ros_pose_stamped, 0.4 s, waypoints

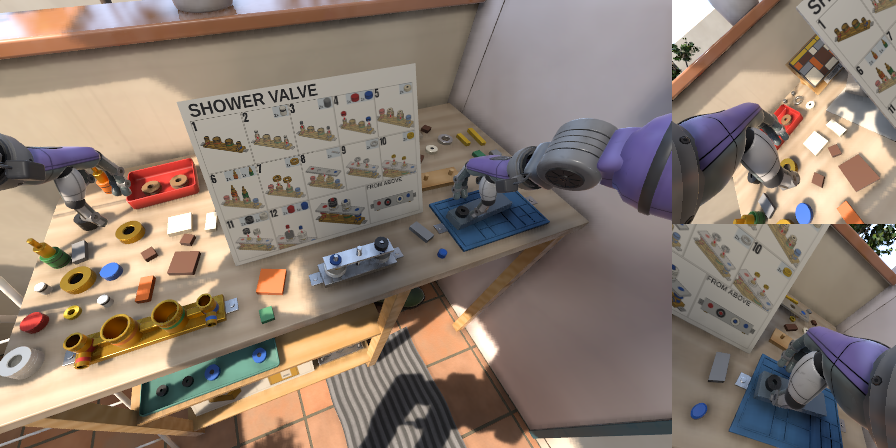R 562 -270 67, 0 -1 -100, 97 24 0, 38, tips 15 21 124, 24 73 126, 6 73 125, -10 40 66. L 490 379 142, 0 0 -100, -100 -1 0, 52, tips 15 -13 124, 23 -80 125, 6 -80 126, -10 -40 66. Base. Head 0 52. Camera 173 0 489, 62 0 -78, 0 -100 0
right_pose: {position: {x: 0.5625, y: -0.2698, z: 0.0670}, orientation: {x: 0.618, y: 0.786, z: -0.001, w: 0.003}}
right_gripper: {position: 0.0377}
right_thumb: {thumb_x: 0.0151, thumb_y: 0.0206, thumb_z: 0.1243}
right_index: {index_x: 0.0239, index_y: 0.0733, index_z: 0.1255}
right_middle: {middle_x: 0.0063, middle_y: 0.0733, middle_z: 0.1254}
right_ring: {ring_x: -0.0097, ring_y: 0.0398, ring_z: 0.0662}
left_pose: {position: {x: 0.4904, y: 0.3785, z: 0.1423}, orientation: {x: 0.710, y: -0.704, z: -0.002, w: 0.000}}
left_gripper: {position: 0.0521}
left_thumb: {thumb_x: 0.0149, thumb_y: -0.0131, thumb_z: 0.1245}
left_index: {index_x: 0.0233, index_y: -0.0799, index_z: 0.1253}
left_middle: {middle_x: 0.0063, middle_y: -0.0805, middle_z: 0.1257}
left_ring: {ring_x: -0.0100, ring_y: -0.0402, ring_z: 0.0660}
base: {forward: 0.0000, left: 0.0000, turn_left: 0.000}
head: {pan: 0.001, tilt: 0.902}

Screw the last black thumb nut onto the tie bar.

right_pose: {position: {x: 0.5623, y: -0.2692, z: 0.0644}, orientation: {x: 0.618, y: 0.786, z: -0.001, w: 0.003}}
right_gripper: {position: 0.0379}
right_thumb: {thumb_x: 0.0151, thumb_y: 0.0215, thumb_z: 0.1243}
right_index: {index_x: 0.0239, index_y: 0.0728, index_z: 0.1255}
right_middle: {middle_x: 0.0063, middle_y: 0.0730, middle_z: 0.1256}
right_ring: {ring_x: -0.0097, ring_y: 0.0397, ring_z: 0.0655}
left_pose: {position: {x: 0.4903, y: 0.3787, z: 0.1426}, orientation: {x: 0.710, y: -0.704, z: -0.002, w: 0.000}}
left_gripper: {position: 0.0524}
left_thumb: {thumb_x: 0.0145, thumb_y: -0.0131, thumb_z: 0.1245}
left_middle: {middle_x: 0.0063, middle_y: -0.0797, middle_z: 0.1257}
left_ring: {ring_x: -0.0100, ring_y: -0.0403, ring_z: 0.0662}
base: {forward: 0.0000, left: -0.0001, turn_left: -0.001}
